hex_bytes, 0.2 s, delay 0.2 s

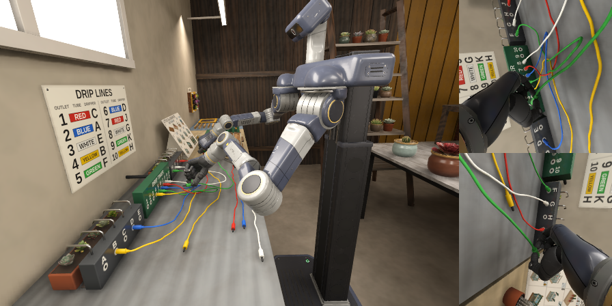R -173 377 1254, -34 74 58, -75 16 -64, 1, tips 18 35 106, 19 59 107, 7 45 63, -10 43 56, -22 42 51. L -175 376 779, -52 70 -48, 56 -15 -82, 1, tips 18 -36 106, 18 -60 107, 6 -45 63, -10 -43 56, -22 -42 51. Base. Camera 458, -1 30 95, 100 4 0

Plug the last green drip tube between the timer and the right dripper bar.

77985B8616C27C56CCFFF8008008008008008008008008008008008008008008007EE69F7AB89E7B991AFFF800800800800800800800800800800800800800800800800800800
